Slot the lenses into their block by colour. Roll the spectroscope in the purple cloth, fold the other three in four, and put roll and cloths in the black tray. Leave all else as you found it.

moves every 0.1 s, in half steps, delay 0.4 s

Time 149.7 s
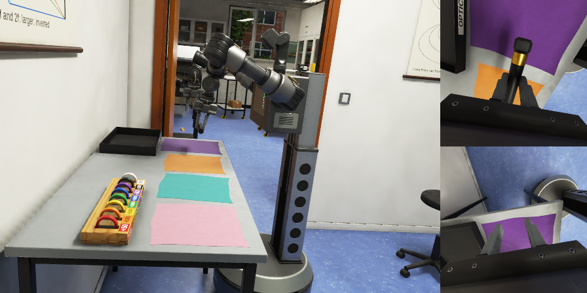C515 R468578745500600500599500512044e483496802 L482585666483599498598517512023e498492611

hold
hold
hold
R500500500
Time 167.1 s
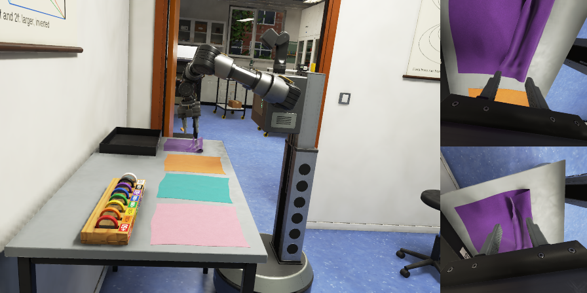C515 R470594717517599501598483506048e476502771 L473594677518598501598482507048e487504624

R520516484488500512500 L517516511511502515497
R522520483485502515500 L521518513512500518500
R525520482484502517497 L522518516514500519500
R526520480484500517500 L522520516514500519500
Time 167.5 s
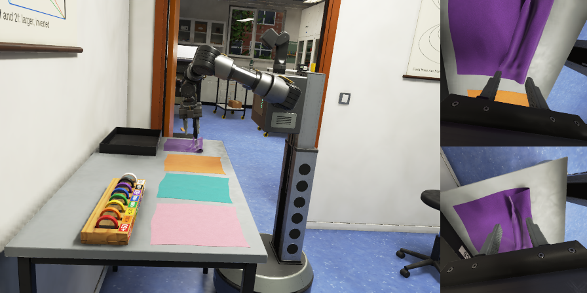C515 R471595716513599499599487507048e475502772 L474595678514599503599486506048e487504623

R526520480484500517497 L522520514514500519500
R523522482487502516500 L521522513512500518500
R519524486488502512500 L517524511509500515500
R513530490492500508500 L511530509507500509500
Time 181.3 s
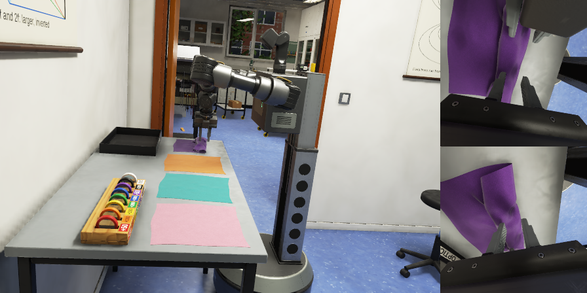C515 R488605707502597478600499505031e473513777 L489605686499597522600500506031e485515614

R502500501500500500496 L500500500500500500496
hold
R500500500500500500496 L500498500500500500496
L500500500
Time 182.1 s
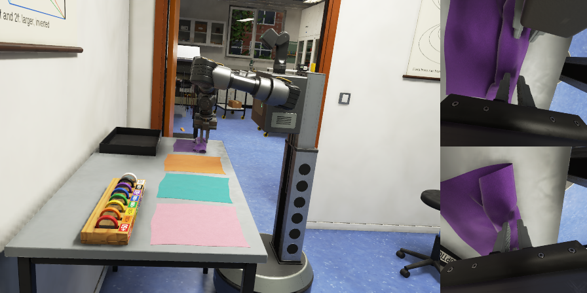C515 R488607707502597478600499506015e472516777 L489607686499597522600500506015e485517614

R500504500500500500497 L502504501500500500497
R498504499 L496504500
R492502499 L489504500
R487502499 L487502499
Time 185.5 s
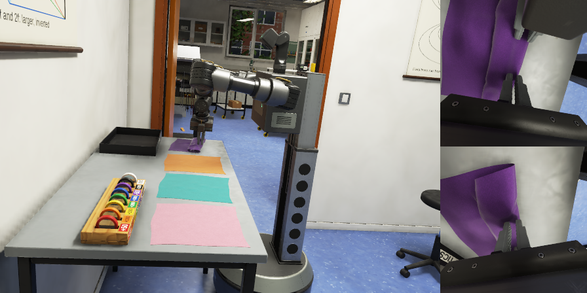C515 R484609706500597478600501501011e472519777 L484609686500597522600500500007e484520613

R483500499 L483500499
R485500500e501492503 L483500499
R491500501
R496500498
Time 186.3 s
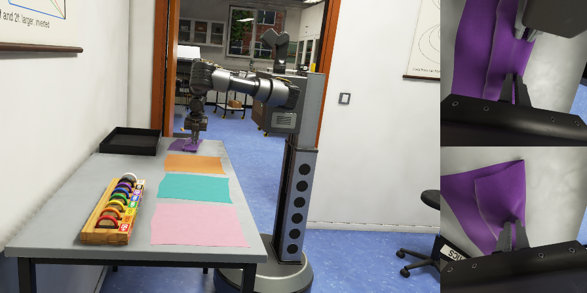C515 R477609706500597478600500501010e472518778 L477609686500597522600500500007e484520613

R487498501500502500497 L486498498
R483498499 L483498499e500494504
R483498499 L483500499e500492504
R483500499 L482500501
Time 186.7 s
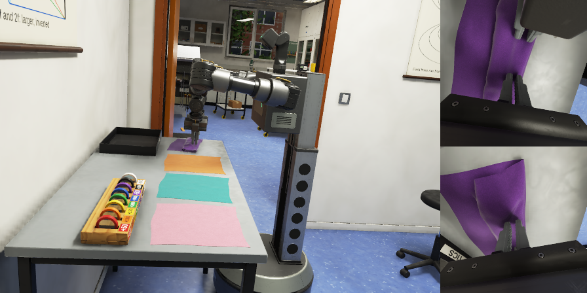C515 R477609706500597478600500501011e472518778 L477609686500597522600500500007e484520613

R483500499 L483500499
R483500499 L483500499
R483500499 L483500499
R483500499 L483500499
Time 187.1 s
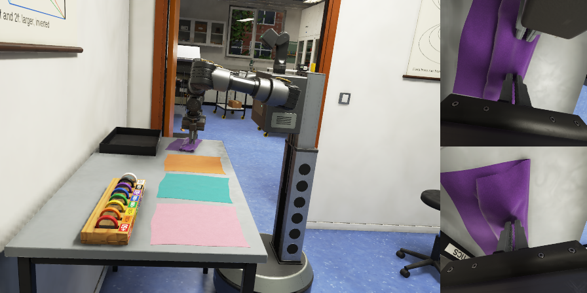C515 R473609706500597478600500500007e472518778 L473609686500598522600500500007e484519614

R485500500 L486502498
R491500501
L498500499
hold
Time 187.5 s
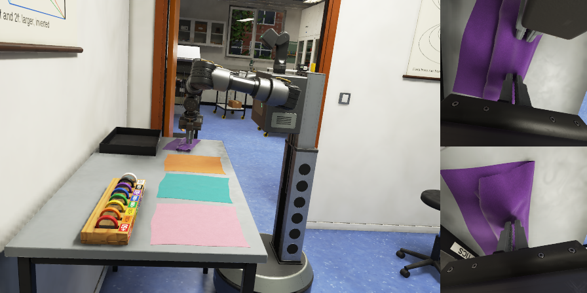C515 R470609706500597478600500500007e472518778 L470609686500597522600500500007e484519615

hold
R498492499 L497492501
R497484501500500500503 L496484500500502500503
R492480503503502499500 L490478498498502499500
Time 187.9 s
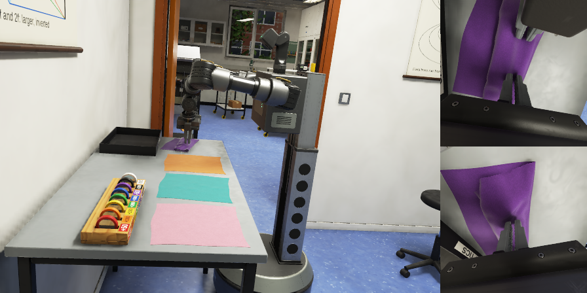C515 R468609706500597478600500500007e472518778 L468609685500597522600500500007e484519615

R485480509504504500507 L480478496496504500507
R477484514509504499500 L467484495491506501500
R467490521513506499506 L457492493487508501506
R459496524516508498500 L449498492485508500500
R456502527516510498505 L446500490484508502505
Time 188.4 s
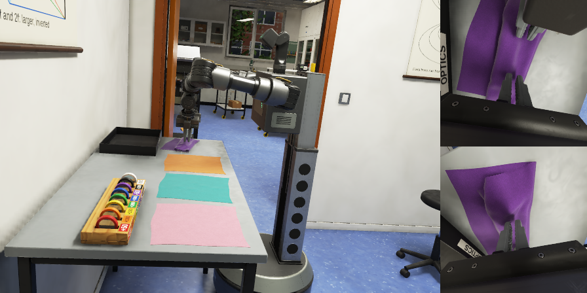C515 R467606706500598478600500499010e472516779 L466606685500598522600500500009e484517615

R459504526515510500500 L448502489484508502500
R462508523515508500503 L450504490487508501503
R466516518513506501500 L457512493488508502500
R473524512508504501500 L464524493490506502500
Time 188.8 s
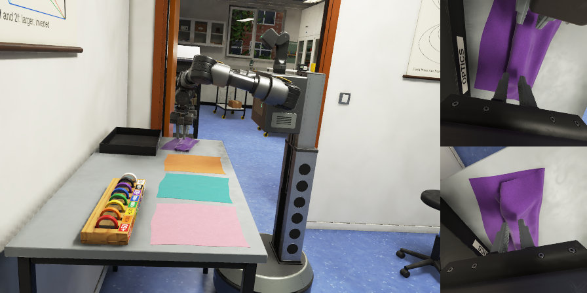C515 R460603710500599487600499495020e473513776 L458604684501599513600500494020e484514623

R479532508504502500500e496514483 L474534495
R486536503 L483536499
R492530499 L490532498
R496522500 L494524498
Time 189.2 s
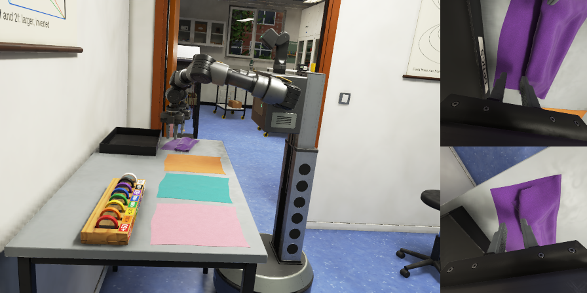C515 R452606715500600497599500489028e472513770 L447605682501600503599500488028e483514634

L497512501
R500504500
hold
hold
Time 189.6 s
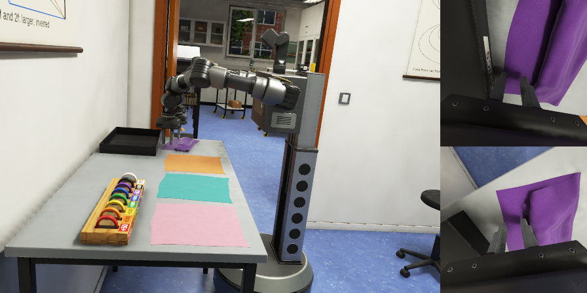C515 R448612716501600499599499488028e471517767 L443612681500600501599500487028e482519639

hold
R500504500 L500506500498500499500
R500510500 L500510500
R500510500 L500510500
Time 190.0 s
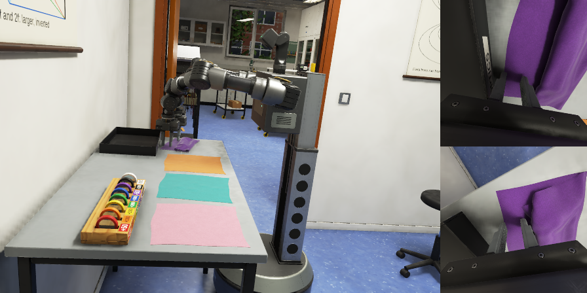C515 R448614717500600499599500488028e471518767 L442614681500600501599500487028e482521639

R500506500 L500508500
R500508500
R500506500
hold
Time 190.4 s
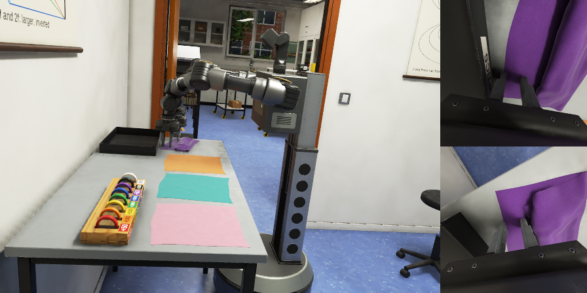C515 R448615716500600499599500488028e471519767 L442615681500600500599500487028e482521640

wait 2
R500506500500502500495 L500506500501500498495
R503506499 L501506498
R504506500501500498495 L503506499
L505506498500500500496
R504506500500500500495 L505508498
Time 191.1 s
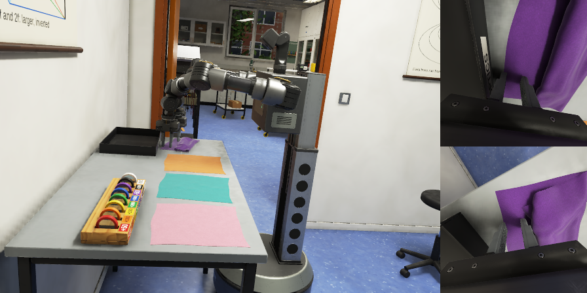C515 R448615716500600499599500488028e471519767 L442615681500600500599500487028e482522640

L505506498501500498495
R504506500500500500495 L507506499
R504506500 L504506500500500500495
R506506501501500498497 L505506498
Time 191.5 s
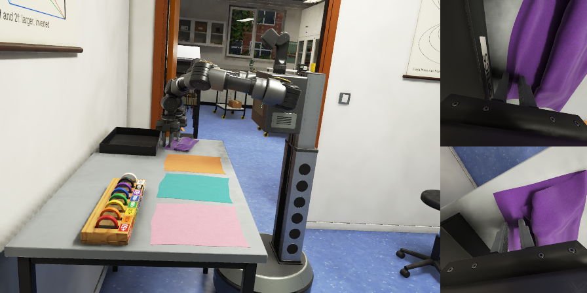C515 R448615716500600500599500487020e471519767 L443615681500600501599500487019e482522639

R506506501 L505508498499500497497
R504506500498500499497 L505506498
R504506500 L505506498500500500497
R506506501501500498500 L504506500
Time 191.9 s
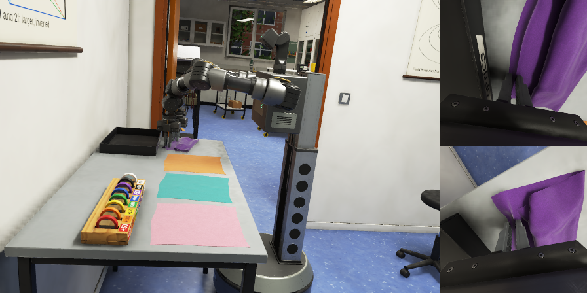C515 R449615716499600500599501487010e471519767 L444615681500600501599501487009e482521638

L504508500
L503506499499500497505
R502506501500500500505
hold
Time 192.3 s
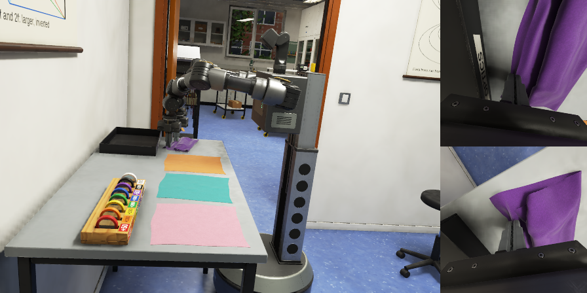C515 R450615716499600499599501487002e471519768 L445615681500600501599500487002e482521638

hold
hold
hold
R502500501 L503502499501500503500
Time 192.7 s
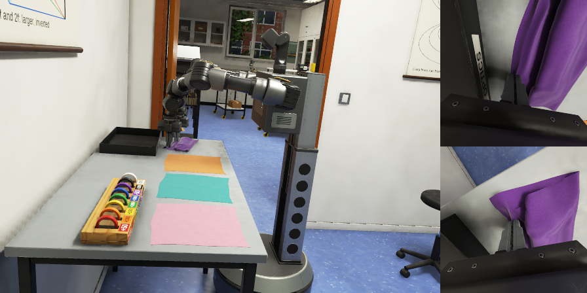C515 R451615716499600500599501487002e471519768 L445615681500600500599500487002e482521638

R504494500500500500500 L505496498
R509484499500500504500 L508486497500500504500
R512476498501500507500 L512476498501500507500
R513472499501500507500 L515470500501500509500
R516472498501500507500 L516470498501500509500
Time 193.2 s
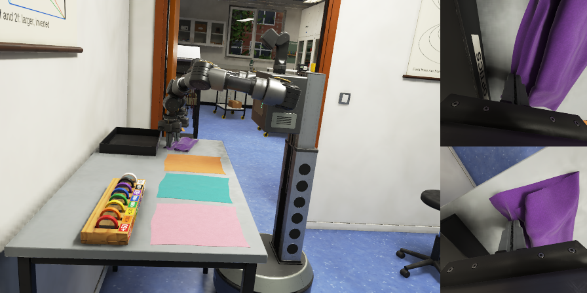C515 R451615716499600500599500487002e471519768 L445615681499600500599501487002e482521637

R516472498503500508500 L516472498501500509500
R519472497503500508500 L519474497501500507500
R523474497501500509500 L521474496501500507500
R523478497501500509500 L523478497501500509500
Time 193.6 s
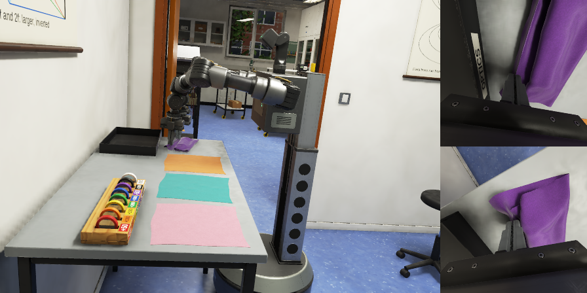C515 R453611716495600500599505487002e471516769 L447611681495600501599506487002e482517633

R525482498501500509500 L525482498501500509500
R527484498502500510500 L528484496501500509500
R528486496502500510500 L528486495501500509500
R530488495502500510500e506478481 L530488495502500510500
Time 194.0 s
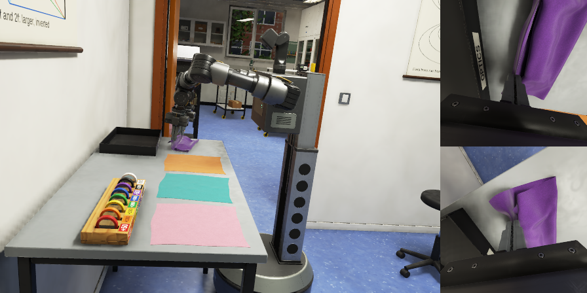C515 R457605715489599501599511487002e473511769 L451605680488599502598512487002e484513628

R530492495502500510500e508470475 L529492497502500512500
R530496495502500510500e511464468 L529496497500500511500
R531500498501500509500e511472468 L530500495501500509500
R531504498500500511500e507486468 L530504495502500510500
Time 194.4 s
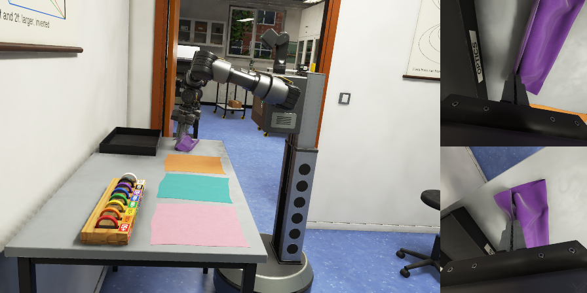C515 R463601715482598502597518487002e474507767 L457601679481598503597519487002e485509624

R530506495500500511500e504498465 L530508495502500510500
R530508495502500510500 L532508496501500509500
R532508496503500508500 L532508496501500509500e500494511
R532510496501500507500e510490450 L530510495501500509500
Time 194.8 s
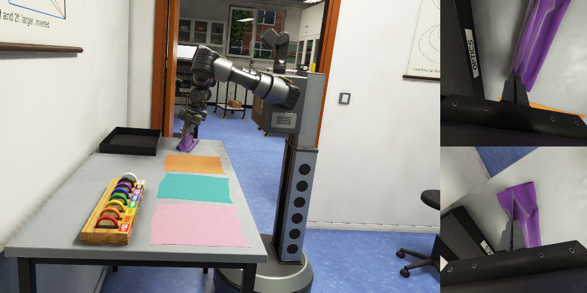C515 R469600714474597504596526488002e476501761 L463600678474596504596527487002e486507621

R531510498501500507500e517482444 L531512498499500506500
R529512497501500507500e516488446 L532512496499500506500
R528512496500500504500 L528512496500500504500
R525510498500500504500 L525510498500500504500
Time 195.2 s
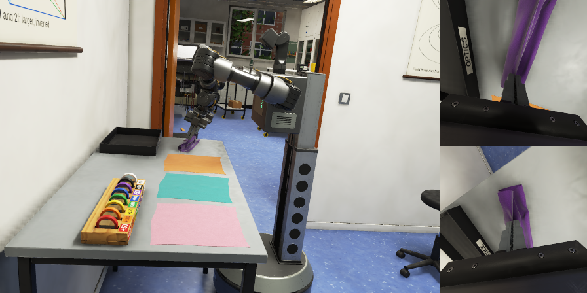C515 R476602713467594504594533488002e477500753 L470602677466594505593534488002e486507622

R520508498500500504500 L520508498500500504500
R516506498 L514506497
hold
L502500501
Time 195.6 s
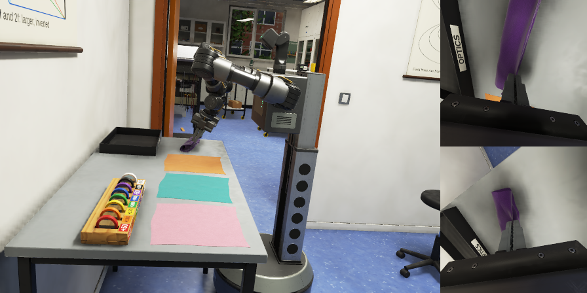C515 R482604712463593505592538488002e480498742 L477604677462592505592539488002e485508625

hold
L500500500
hold
hold
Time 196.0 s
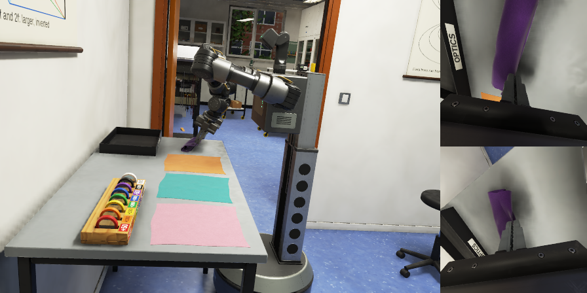C515 R485605712461592505591540488002e481499736 L480606676460591506591540488002e485508628

hold
R497500501 L497500501 B499500500
R496500500 L494500499 B497500500
R492500499 L492500499 B495500500
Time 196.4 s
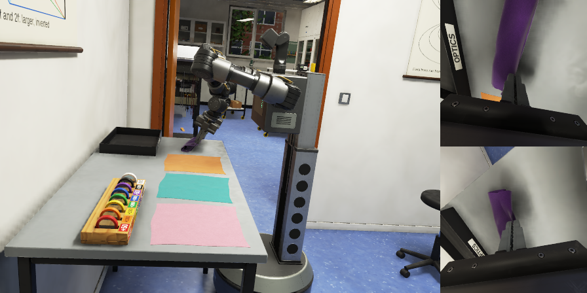C515 R485606712461592505591539488002e481499737 L480606676460592505591540488002e485508628

R489498500501500503500 L489498500 B494500500
R486498498 L486498498 B493500500
R481500498 L481500498 B491500500
R478500500 L477500497 B489500500
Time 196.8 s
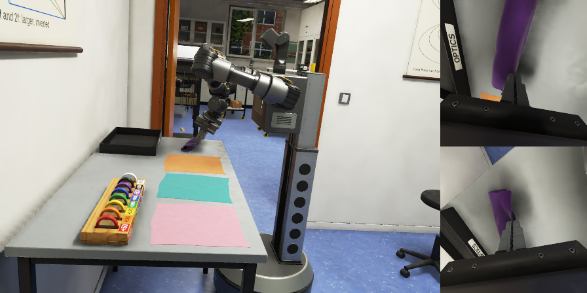C515 R485606712461592505591539488002e481499737 L479606676460592505591540488002e485509627

R477500499 L477500497 B488500500
R475500498 L475498498499500502500 B487500500
R473500497 L473500497 B486500500
R471500496 L471500496 B485500500
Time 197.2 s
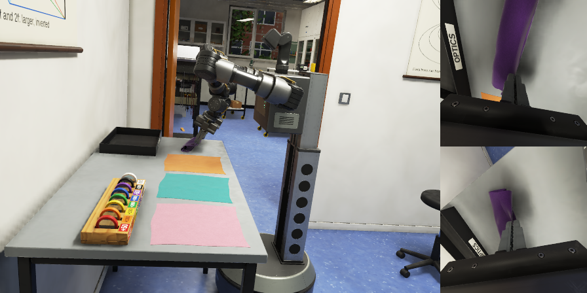C515 R485606712460592505591540488002e483500739 L479606676460592505591540488002e488509625

R468500497 L468500497 B484500501
R468498497 L468498497 B484500501
R468498497 L468498497 B484500500
R467500497e498498514 L467500497e499500491 B484500500
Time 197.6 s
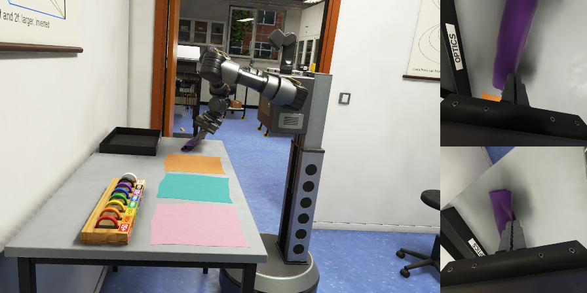C515 R485606712460592505591540488002e488501744 L479606676460591505591541488002e494511623

R467500497 L467500497 B484500500
R468498497 L469498496 B484500500
R471500496 L471500496 B485500500
R473500497 L473500497 B486500500
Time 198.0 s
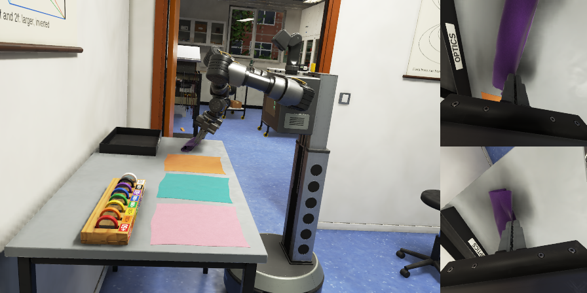C515 R485606712460592505591540489002e493502748 L479606676460591505591541488002e501512621

R473500497 L473500497 B486500500
R475500498 L475500498 B487500500
R479500498 L477500497 B489500500
R481498498 L481500498 B490500500
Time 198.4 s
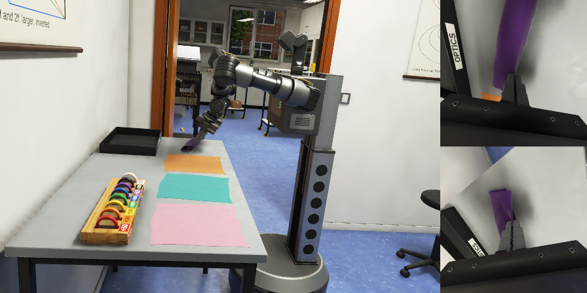C515 R485606711460592505591540489002e499502751 L480606676460591505591541488002e508513620

R483500499 L483500499 B492500500
R486500498 L486500498 B493500500
R489500500 L490500498 B495500500
R494500499 L494500499 B497500500
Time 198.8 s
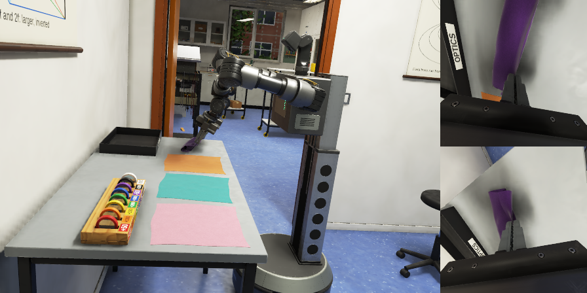C515 R485606711460592505591540489002e504503754 L480606676460591505591541488002e514514619

hold
hold
R504500500 L504500500
R512500498499500497500 L512500498499500497500
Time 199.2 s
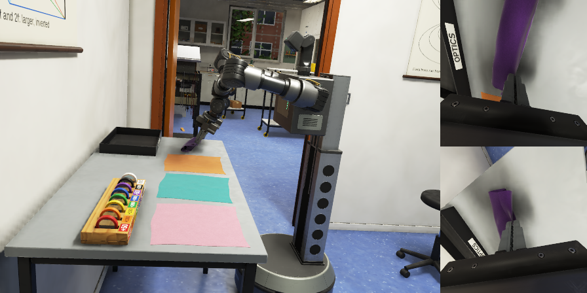C515 R485606711460592505591540489002e507504755 L480606676460591505591541488002e517514619

R519500497500500496500 L519500497500500496500
R525500498501500494500 L523500497501500494500
R528502496501500494500 L528502495499500493500
R530502495499500493500 L530502495499500493500
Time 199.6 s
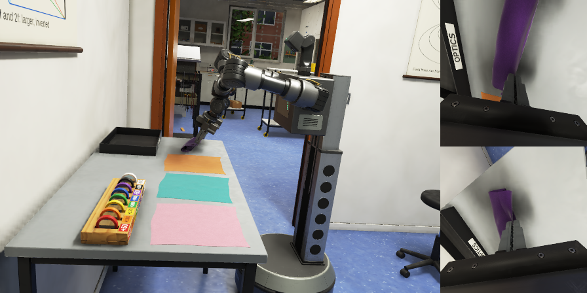C515 R485606711460592505591540489002e507504755 L480606676460591505591541488002e517514619

R530502495499500493500 L530502495499500493500
R529500497499500493500 L529500497499500491500
R532500496499500491500 L532500496499500491500
R530500495499500491500 L532502496498500490500
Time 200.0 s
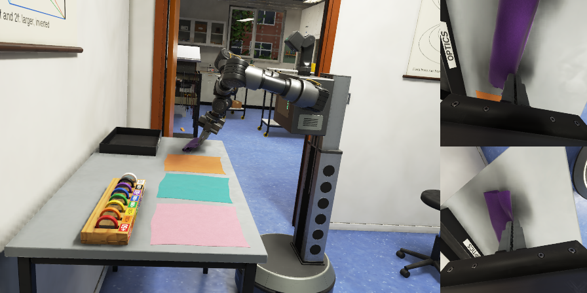C515 R490606711464593505592537488002e507504754 L485606675464593505592537488002e517514618

R530502495499500491500 L530502495498500490500
R530500495498500490500 L530500495499500491500
R530500495498500490500 L530500495499500491500
R532500496499500491500e501496498 L530500495498500490500
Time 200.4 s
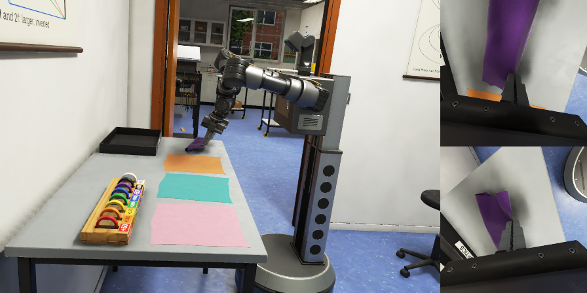C515 R497606710469595504594531488002e507504754 L491606674469595504594531488002e518513617

R529500497499500491500e503492497 L528500495498500490500
R526500496499500491500e502494501 L528498496499500491500
R521500496499500493500e499502502 L520498498499500493500
R516500498501500494500 L514500497500500496500
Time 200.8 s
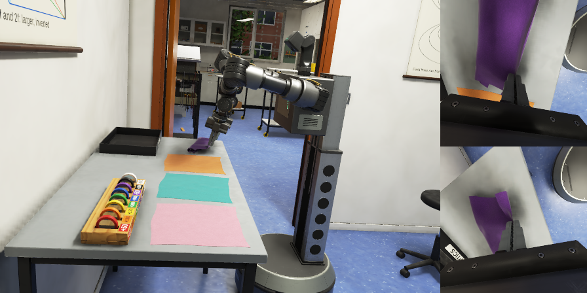C515 R503606709476597503596524488002e507504755 L498607673476597503596525487002e518513617

hold
L502500501501500498500
hold
hold
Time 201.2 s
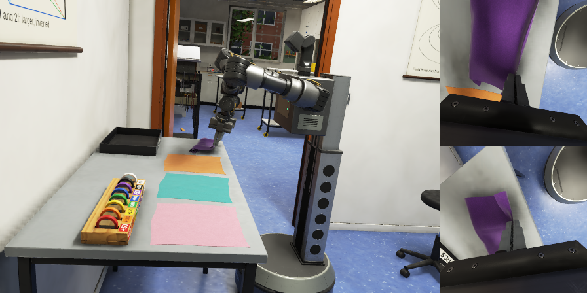C515 R509606708481598502597519488002e508503754 L503606673482598502597518487002e518512617

hold
hold
R506500501498500499500 L507500499
R512500498499502497500 L512500498499500497500
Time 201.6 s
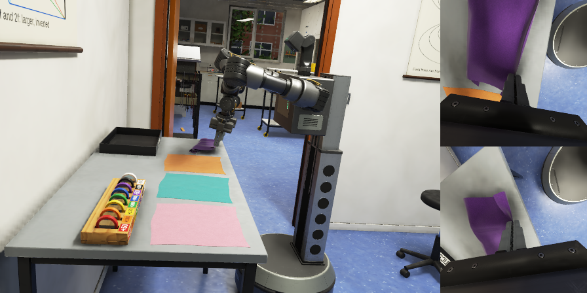C515 R510606708483599503598517488002e507504754 L504606672483599502598517487002e518512616

R518500499500502496500 L518500499498500495500e500492504
R522500499499500493500 L522502499499500493500
R525500498499500493500 L525502498499500493500
R527500498499500491500 L528500496499500491500
R529502497499500491500 L528500496499500491500
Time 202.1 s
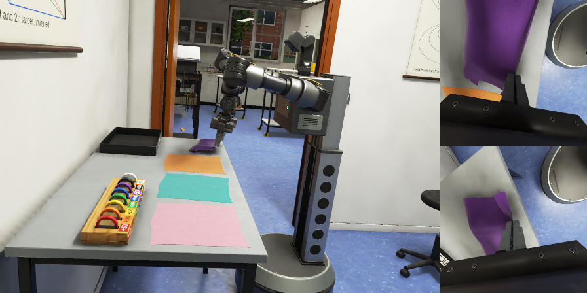C515 R511606708484599502598516487002e507504754 L505606672484599502598516487002e518512616

R529502497498500490500 L528500496499500491500
R529502497499500491500 L529502497498500490500
R529500499499500491500 L529502499498500490500
R529500497499500491500 L529502499498500490500
